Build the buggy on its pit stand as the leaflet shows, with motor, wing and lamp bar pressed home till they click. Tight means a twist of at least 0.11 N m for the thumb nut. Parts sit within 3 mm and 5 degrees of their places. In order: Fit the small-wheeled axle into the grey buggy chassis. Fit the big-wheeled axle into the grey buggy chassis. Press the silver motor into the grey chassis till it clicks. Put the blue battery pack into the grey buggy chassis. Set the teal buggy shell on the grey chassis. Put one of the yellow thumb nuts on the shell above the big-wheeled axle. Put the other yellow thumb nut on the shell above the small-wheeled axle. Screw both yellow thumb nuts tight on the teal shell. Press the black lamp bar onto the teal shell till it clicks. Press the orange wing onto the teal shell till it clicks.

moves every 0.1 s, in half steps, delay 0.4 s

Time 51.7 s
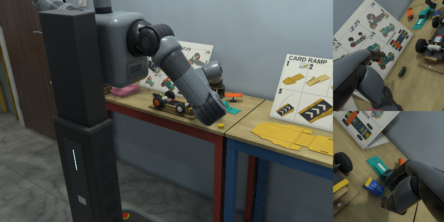C524 R553655614500600500541500591030t517525623i526572624m506572624r487541566e532612503 L460631666500600500408500460096t519527615i531372611m506367617r479366606e360536654

R495514505
hold
R500502500
hold
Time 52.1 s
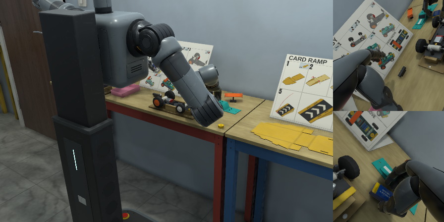C524 R550661620500600499541501591040t517518623i526575624m506575625r487540567e530616508 L460631666500600500408500460096t519527615i531372611m506367617r479366606e360536654

hold
Rt500503500i500498500m500497500
Rt500509500i499492500m500491500
Rt500511500i499489500m500489500
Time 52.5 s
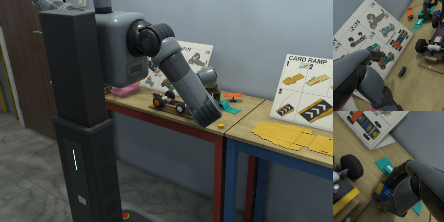C524 R549662620500600500541500591040t517518623i526575624m506575625r487540567e530616508 L460631666500600500408500460096t519527615i531372611m506367617r479366606e360536654

Rt500506499i500498500m500498499
Rt501514496i500496498m500495497r500500497
Rt502523492i499491497m500490495
Rt502523493i499489497m500488496r500500497
Rt502522493i499488497m500487496r500500497
